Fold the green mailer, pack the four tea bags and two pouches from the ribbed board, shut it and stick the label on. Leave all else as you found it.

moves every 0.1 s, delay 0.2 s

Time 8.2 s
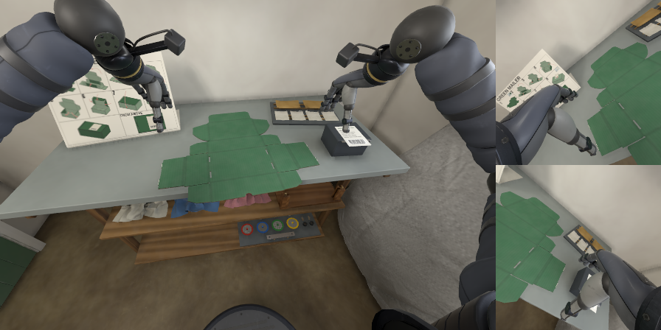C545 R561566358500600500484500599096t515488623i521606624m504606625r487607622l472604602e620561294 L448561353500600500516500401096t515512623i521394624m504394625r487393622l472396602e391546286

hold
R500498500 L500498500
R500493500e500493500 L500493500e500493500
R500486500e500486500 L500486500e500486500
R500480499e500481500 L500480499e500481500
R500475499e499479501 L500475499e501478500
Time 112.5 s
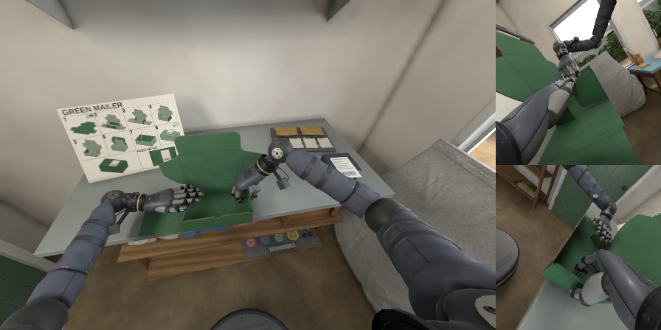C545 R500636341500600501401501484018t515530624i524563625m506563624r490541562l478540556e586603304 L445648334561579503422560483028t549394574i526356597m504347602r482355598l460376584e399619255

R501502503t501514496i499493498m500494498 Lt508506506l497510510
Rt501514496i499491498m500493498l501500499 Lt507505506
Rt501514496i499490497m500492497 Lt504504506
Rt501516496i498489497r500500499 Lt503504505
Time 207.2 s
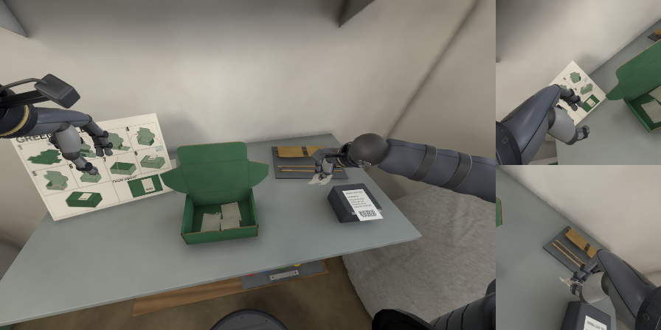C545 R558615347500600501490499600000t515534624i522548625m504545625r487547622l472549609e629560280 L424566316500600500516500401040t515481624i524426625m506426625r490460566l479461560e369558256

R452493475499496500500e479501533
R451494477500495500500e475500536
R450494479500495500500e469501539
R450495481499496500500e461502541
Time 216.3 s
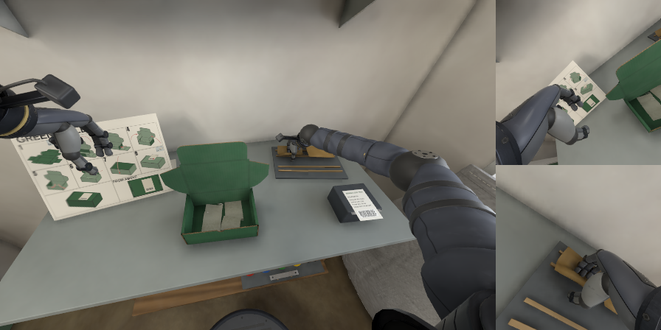C545 R553643407500600503499497600037t515520624i521573625m504573625r488574621l472576609e593574314 L424566316500600500516500401040t515481624i524426625m506426625r490460566l479461560e369558256

hold
hold
R501503502t500505500i500497500m500495500r500495500l500495500
R500503505
R500503505500500500500t500505500i501497501m500495500r501495500l501495500
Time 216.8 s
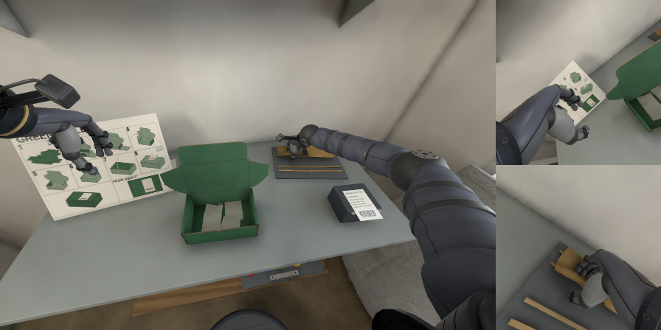C545 R553644407500600503499497600036t515521624i520572625m504572625r487572621l472575609e592574314 L424566316500600500516500401040t515481624i524426625m506426625r490460566l479461560e369558256

R500503504499500500500t500504500i501497501m500496500r500495500l501495500
R501502504495500500500t500504500i500497501m500496501r500496500l500495500
R501501505491500500500t500504500i500496500m500496501r500496500l500495500
R501500506490500499500t500504500i500495500m500496500r500496500l500495500
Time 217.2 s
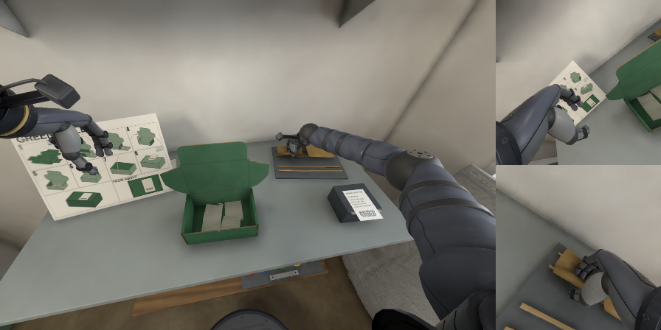C545 R553643409500600501499499600023t515527624i521567625m504565625r487565621l473568609e589574316 L424566316500600500516500401040t515481624i524426625m506426625r490460566l479461560e369558256

R500499505490500499500t500504500i500495500m500495500r500496500l500495500
R499499503494500500500t500504500i500496500m500495500r500496500l500495500
R500499502t500505500i500496500m500496500r500496500l500495500
R501500502t500505500i500495500m500495500r500496500l500495500
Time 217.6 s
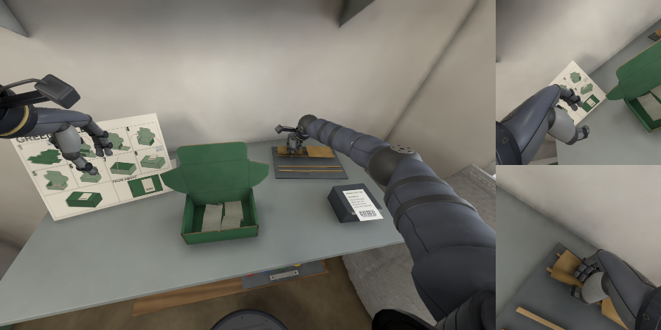C545 R553643410500599488499512599013t515532624i521560625m504559625r487560621l472562609e582574318 L424566316500600500516500401040t515481624i524426625m506426625r490460566l479461560e369558256

R500500502t499505500m500495500r500496500l500495500
Rt499505500i500495500m500495500r500496500l500495500
Rt500506500i500495500m500494500r500496500l500495500
R500500500t500507500i500494500m500494500r500496500l500495500
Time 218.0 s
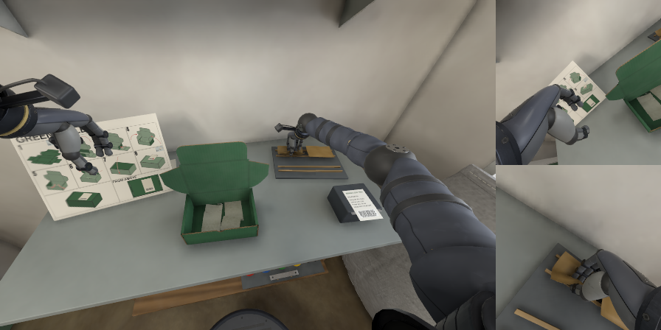C545 R553643411500599488499512599004t515536625i521556626m504554626r487555621l472555609e580574319 L424566316500600500516500401040t515481624i524426625m506426625r490460566l479461560e369558256

Rt500509499i500493499m500493499r500496500l500495500
R500497500t500507499m500496499r500495500e501494501
R500493500t501514495i499492497m501494497r500495500
R501490500t502522493i498489496m501492496
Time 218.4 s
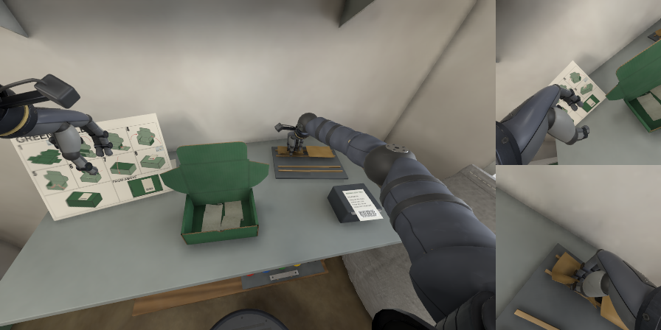C545 R552642411500599488499512599001t515536626i522553626m503552627r487550621l472549609e580573319 L424566316500600500516500401040t515481624i524426625m506426625r490460566l479461560e369558256

R501489501501500500500t502527490i498486494m501490495
R500480502504500500500
R500471502506500500500
R500464502508500500500
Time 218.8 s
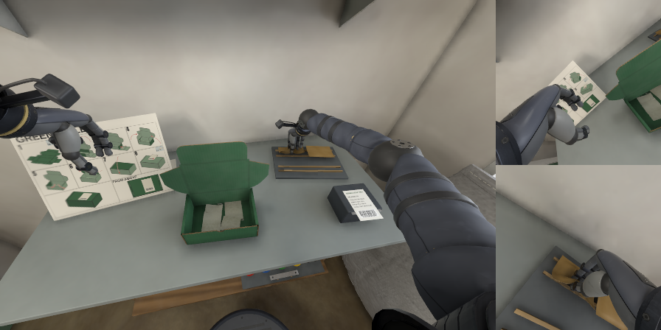C545 R553636411500600491499509600000t514537626i521553626m502552627r487547622l472549609e583570319 L424566316500600500516500401040t515481624i524426625m506426625r490460566l479461560e369558256

R500462502508500500500
R500475501505500501500
hold
hold
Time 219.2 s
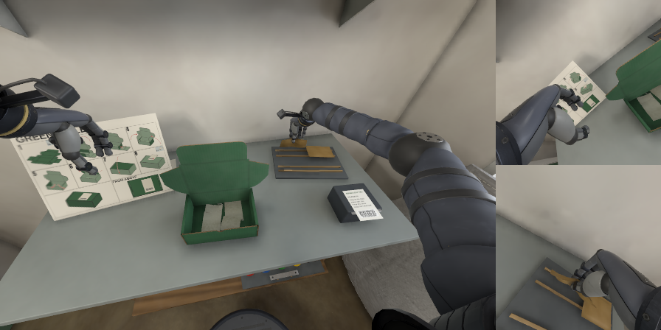C545 R553622413500600501499499600000t514537626i521554626m502552627r487547621l472549609e590564317 L424566316500600500516500401040t515481624i524426625m506426625r490460566l479461560e369558256

hold
hold
R500499500
hold
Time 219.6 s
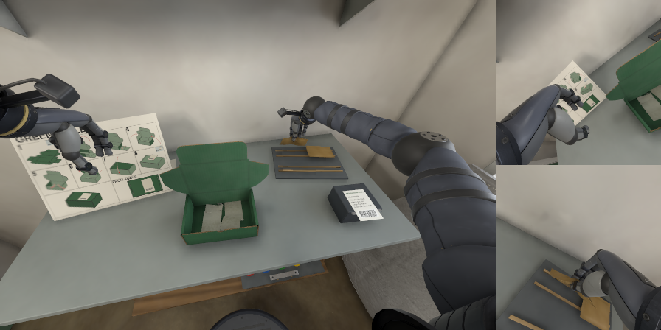C545 R553622413500600501499499600000t514537626i521553626m502552627r487547621l472549609e590564316 L424566316500600500516500401040t515481624i524426625m506426625r490460566l479461560e369558256

hold
hold
hold
R496497480500499499500
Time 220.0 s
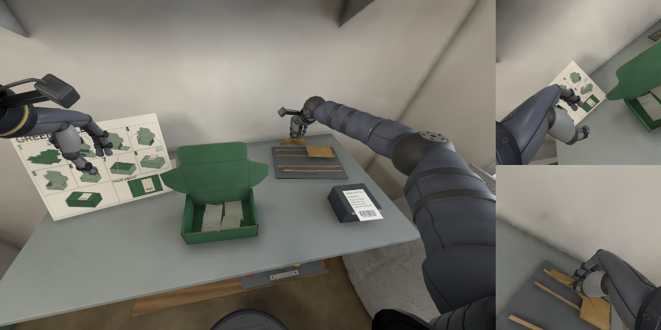C545 R553622413500600501499499600000t514537626i521553626m502552627r487547621l472549609e590564317 L424566316500600500516500401040t515481624i524426625m506426625r490460566l479461560e369558256

R492495459e532491485
R492494449500498500500e537491479
R492495446e534493478
R491495446499498500500e529493480
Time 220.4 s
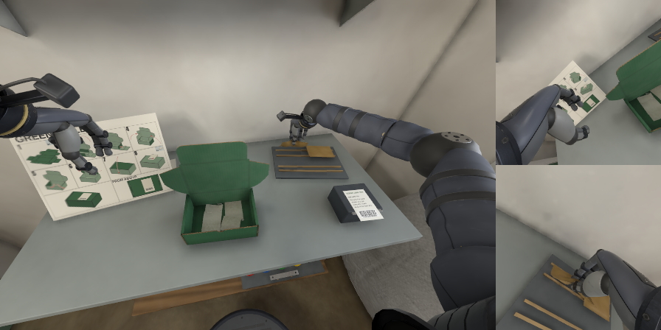C545 R550621399500600501497499600000t514537626i521553626m502552627r487547621l472549609e601562311 L424566316500600499516500401040t515481624i524426625m506426625r490460566l479461560e369558255

R490496446499498500500
R489494447499498500500
R490493447499498500500
R490494446499498500500
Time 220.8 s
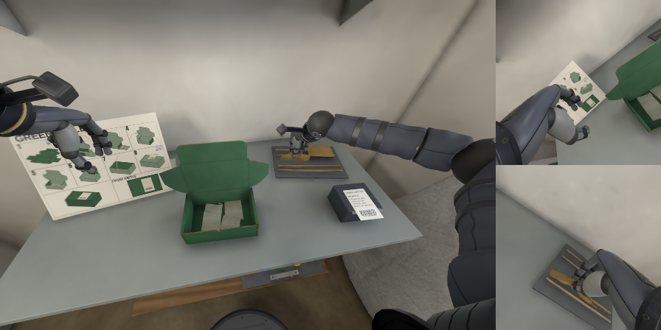C545 R546618376500600501495499600000t514537626i521553626m502552627r487547621l472549609e612559302 L424565316500600499516499401040t515481624i524426625m506426625r490460566l479461560e369558256

R490495446499498500500
R487494447499497500500e509496490
R483493449499496500500e504495495
R477492453499496500500e498495503
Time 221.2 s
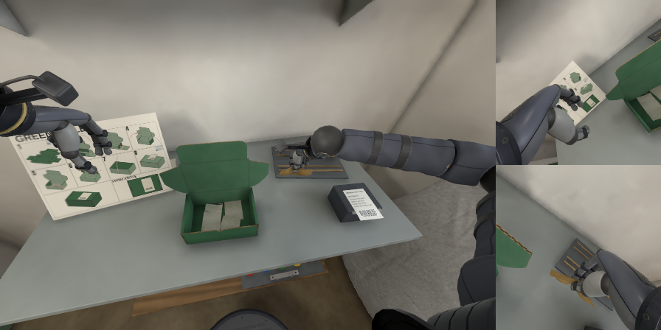C545 R541615353500600501491499600000t514537626i521553626m502552627r487547621l472549609e618559297 L424566316500600500516500401040t515481624i524426625m506426625r490460566l479461560e369558256

R470492457499495500500
R462491464499494500500
R456492471499494500500
R451494478499495500500
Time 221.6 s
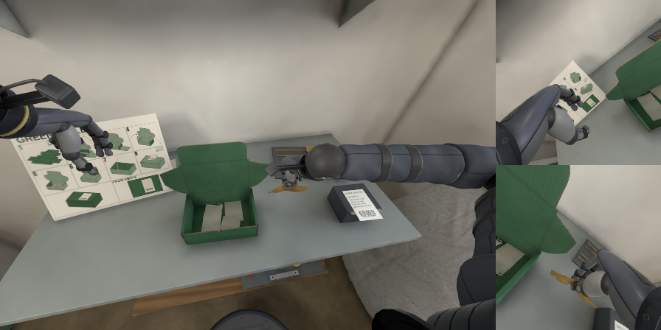C545 R528612335500600501484499599000t514537626i521553626m502552627r487547621l472549609e613558302 L424566316500600500516500401040t515481624i524426625m506426625r490460566l479461560e368558256

R448496484e448498536
R447499489e443497533
R447500493
R446501495
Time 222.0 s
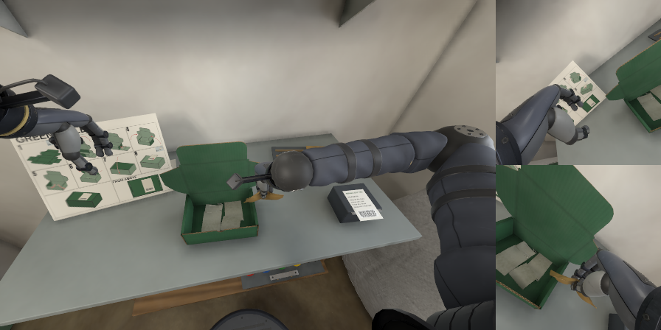C545 R506610327500600500480500598000t513537626i521553626m502552627r487547621l472549609e592558316 L424566316500600500516500401040t515481624i524426625m506426625r490460566l479461560e369558256

R447503495500501500500
R451512496e445507510
R459523497500501500500
R475537500
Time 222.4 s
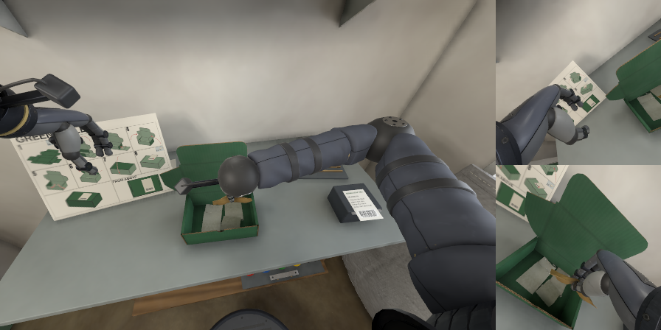C545 R484613325501600500481500598000t513537626i521553626m502552628r487547621l472549609e566560324 L424566316500600500516500401040t515481624i524426625m506426625r490460566l479461560e369558256

R491548503
R500550505e498527496
R502544504e500522496
R501526501e501511498
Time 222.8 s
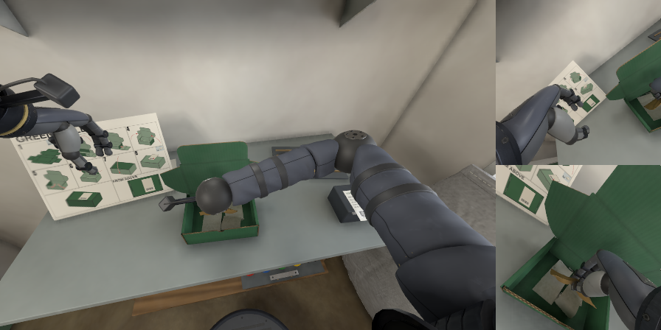C545 R477631326501600500481501598000t513537626i521553626m502552628r487547621l472549609e559571323 L424566316500600500516500401040t515481624i524426625m506426625r490460566l479461560e369558256

R500509500e501505499
Re501501500
hold
hold
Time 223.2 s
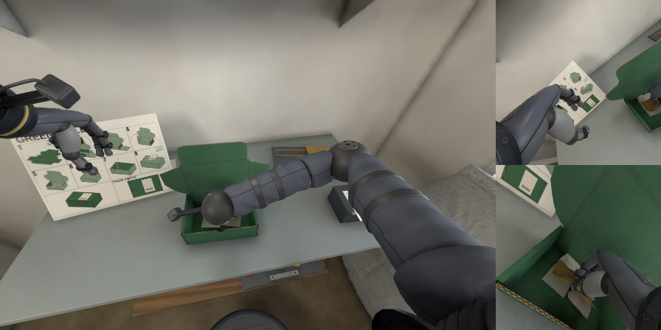C545 R477638327500600500481500598000t513537626i521553626m502552627r487547621l472549609e559574322 L424566316500600500516500401040t515481624i524426625m506426625r490460566l479461560e369558256

hold
hold
R500501500
R500506500t504521492i500489496m502494496r500503501l500503500
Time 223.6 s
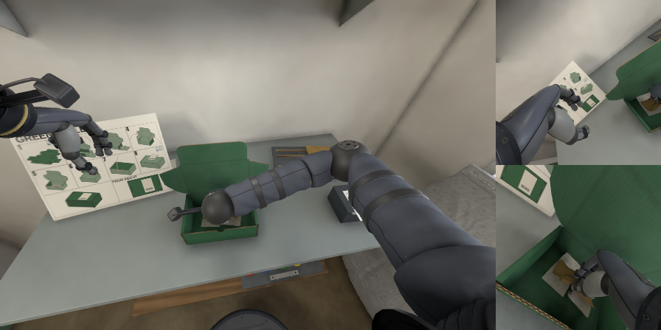C545 R477638327500600500481500598000t513537626i521553626m502552627r487547621l472549609e559574322 L424566316500600500516500401040t515481624i524426625m506426625r490460566l479461560e369558256

R500510500t503504497i500503499m501506498r500511501l498512501
R500508499t502487499i500516500m501517499r499522502l499524501
Rt501481499i499520500m501519499r500523501l501524500
R500500500t500480499i500518499m501515499r501513499
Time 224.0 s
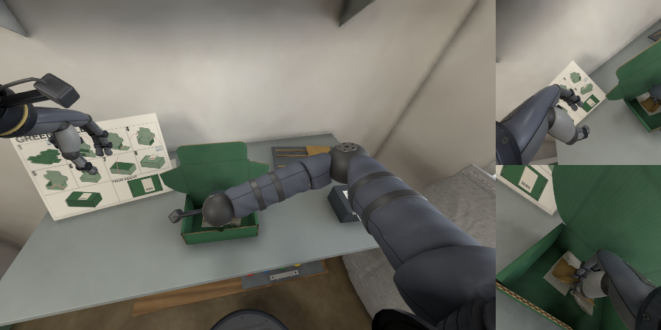C545 R477641327500600500481500598006t515537624i521558626m503559626r487558623l470561611e558576322 L424566316500600500516500401040t515481624i524426625m506426625r490460566l479461560e369558256

Rt500490499i500508499m501508499r501508498
Rt500497500
R501498500
R501488500
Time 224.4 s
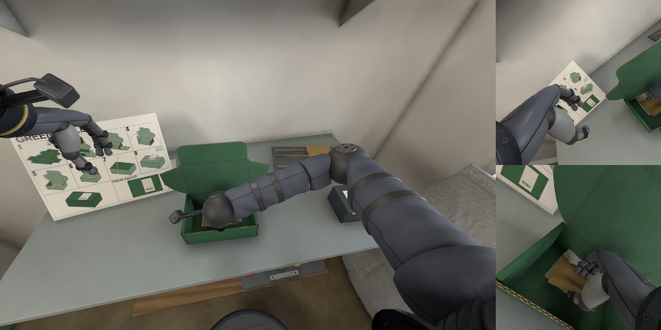C545 R477641327500600500481500598040t515519624i521574625m504574625r488574622l472577610e559576322 L424566316500600500516500401040t515481624i524426625m506426625r490460566l479461560e369558256

R501475498e501485503
R504465495e505479504
R510459492e509478503
R523462493e522480501
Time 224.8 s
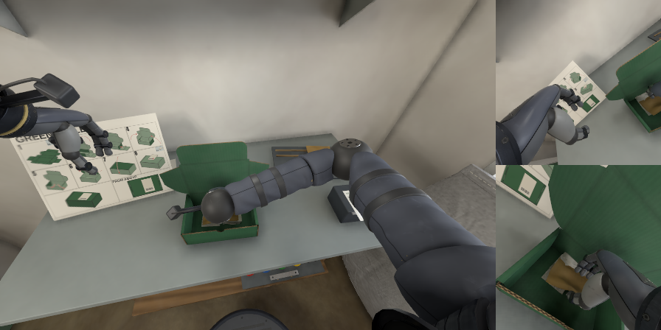C545 R478632326500600500481500598040t515519624i521574625m504574625r488575621l472577610e560571323 L424566316500600500516500401040t515481624i524426625m506426625r490460566l479461560e369558256

R538470498e539480498
R549482502500499500500e551486492
R553491505e559492486
R554496506499499500500e562492480
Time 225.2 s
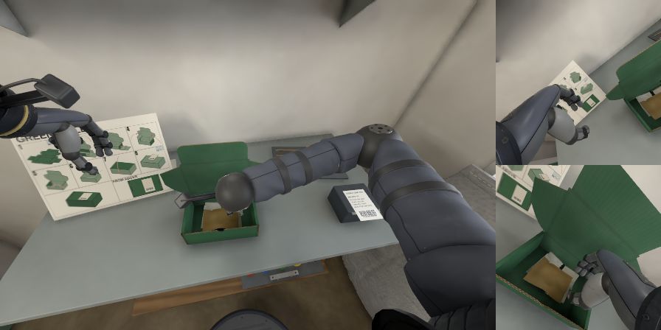C545 R493619324500600500481500598040t515519624i521574625m504574625r488575621l472577610e575563322 L424566316500600500516500401040t515481624i524426625m506426625r490460566l479461560e369558256

R554497507499499500500e563493473
R554498509e560493467
R553499512500501500500
R552501516500503500500
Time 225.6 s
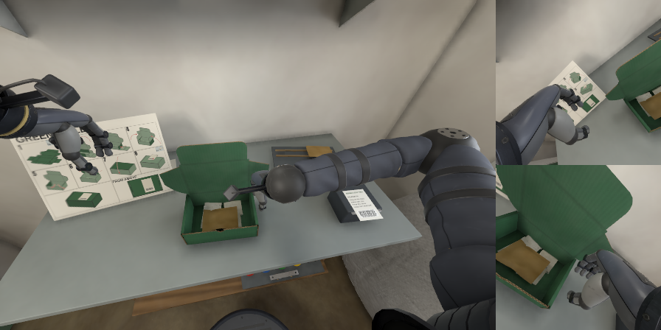C545 R516617328500600500480500598040t515519624i521574625m504574625r488575621l472577610e602560310 L424566316500600500516500401040t515481624i524426625m506426625r490460566l479461560e369559255

R551501520500504500500
R549503523500505499500
R548503526501506499500
R545504530501506500500e519496473
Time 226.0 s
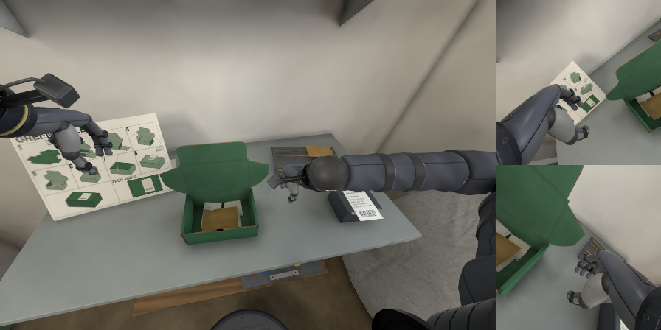C545 R538618336500600500485500599040t515519624i521574625m504574625r488575621l472577610e621559293 L424566316500600500516500401040t515481624i524426625m506426625r490460566l479461560e368558256

R542504534500506500500
R536504539500505500500
R531504544501504500500
R527504547501503500500
